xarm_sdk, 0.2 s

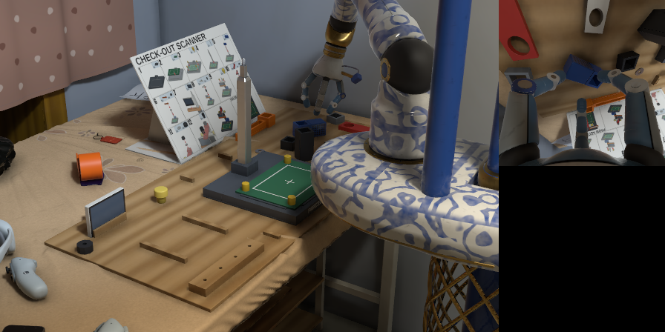R 464 -419 89, 16 20 -97, 60 76 26, 55, tips 0 -36 147, 31 18 147, -31 18 146. Base. Camera -429 1369 829, 48 -77 -42, -85 -53 -1
arm.set_servo_cartesian([463.5, -418.6, 89.0, 164.8, 0.2, 141.7])
arm.set_gripper_position(331)
arm.move_thumb(0.0, -35.9, 146.7)
arm.move_index(30.8, 17.6, 146.7)
arm.move_middle(-31.0, 17.6, 146.4)
base.move(0.0, 0.0, 0.0)

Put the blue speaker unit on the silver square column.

arm.set_servo_cartesian([463.1, -417.0, 86.9, 165.1, 0.2, 141.8])
arm.set_gripper_position(332)
arm.move_index(31.1, 17.7, 146.8)
base.move(0.3, -0.1, 0.0)
